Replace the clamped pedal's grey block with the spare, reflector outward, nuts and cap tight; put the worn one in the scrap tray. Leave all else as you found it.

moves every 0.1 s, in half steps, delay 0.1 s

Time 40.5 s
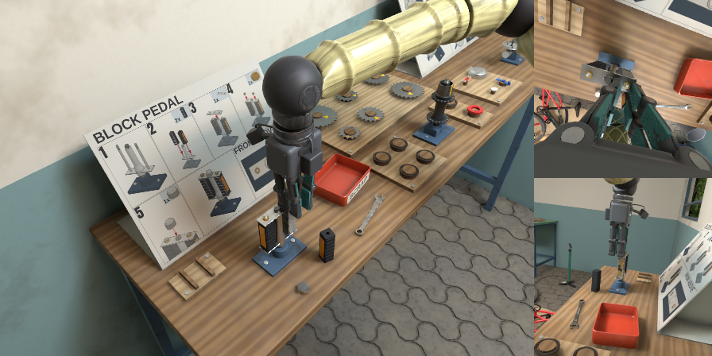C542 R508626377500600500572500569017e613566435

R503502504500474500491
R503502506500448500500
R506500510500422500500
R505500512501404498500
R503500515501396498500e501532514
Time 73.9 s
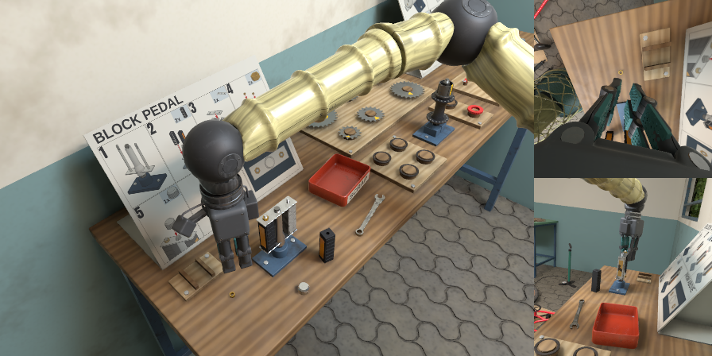C542 R480635357500600500479500598017e583568419

R520422530500582500500e536454497
R528440541500580500500e543464508
R537472557500574500500
R540502559501564498500
R533528548501550498500
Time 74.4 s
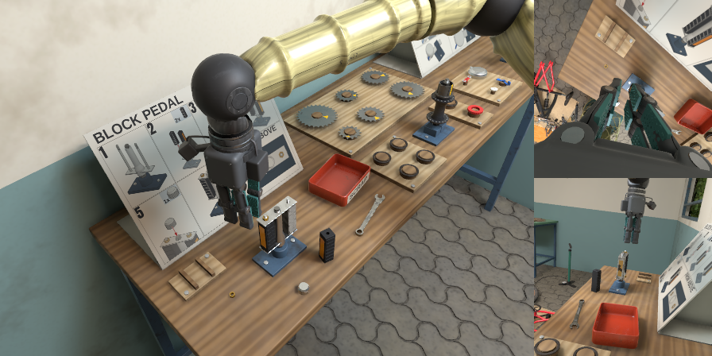C542 R486618367499600500551500586017e594557420

R518540529500534500500
R508538511
R503524502
R501510498
hold
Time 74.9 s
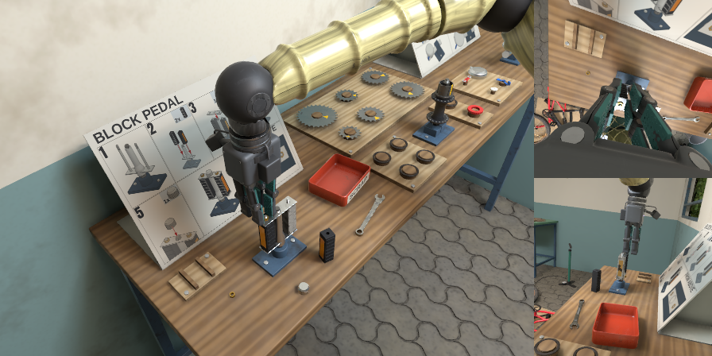C542 R491626374500600500572500570017e600558425

hold
hold
R497502496500476500490
R495502493500448500500
R492502489500420500500
